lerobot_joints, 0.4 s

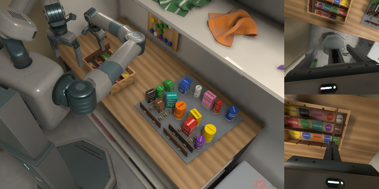R joints 83 5 -87 84 -104 93 -78, 626 71 120, 12 -5 -99, 39 92 0, 3. L joints 110 11 -71 136 -60 90 -51, 284 12 339, 0 0 -100, 0 -100 0, 128. Torso joints 688. Base. Camera -333 -711 1177, 55 28 -79, 46 -89 0
{"right_j1.pos": 83.5, "right_j2.pos": 4.5, "right_j3.pos": -87.5, "right_j4.pos": 84.2, "right_j5.pos": -104.1, "right_j6.pos": 92.9, "right_j7.pos": -77.8, "right_grip.pos": 2, "left_j1.pos": 110.3, "left_j2.pos": 11.2, "left_j3.pos": -71.4, "left_j4.pos": 136.3, "left_j5.pos": -60.2, "left_j6.pos": 90.4, "left_j7.pos": -51.4, "left_grip.pos": 100, "t1.pos": 688.0, "forward.pos": 0.0, "left.pos": 0.0, "turn_left.pos": 0.0}

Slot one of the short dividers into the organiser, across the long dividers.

{"right_j1.pos": 82.6, "right_j2.pos": 4.6, "right_j3.pos": -88.1, "right_j4.pos": 84.4, "right_j5.pos": -104.9, "right_j6.pos": 92.1, "right_j7.pos": -77.4, "right_grip.pos": 0, "left_j1.pos": 110.3, "left_j2.pos": 11.2, "left_j3.pos": -71.3, "left_j4.pos": 136.3, "left_j5.pos": -60.2, "left_j6.pos": 90.4, "left_j7.pos": -51.4, "left_grip.pos": 100, "t1.pos": 688.0, "forward.pos": 0.1, "left.pos": 0.0, "turn_left.pos": 0.0}
